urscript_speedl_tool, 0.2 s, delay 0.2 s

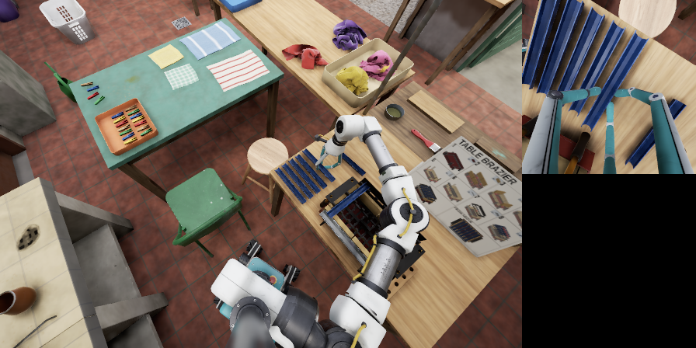R 289 943 462, -10 99 -7, 81 12 57, 26, tips 0 -23 199, 13 11 198, -14 11 198. Base. Camera 976, 0 91 41, 100 0 0

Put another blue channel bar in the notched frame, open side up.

speedl(in_tool([-0.088, -0.056, -0.208, -0.04, 0.13, 0.56]), a=5)
rq_move(239)
set_thumb([0.000, 0.000, 0.000])
set_index([0.006, -0.001, -0.004])
set_middle([-0.005, -0.006, -0.004])
set_base([0.000, 0.000, 0.00])
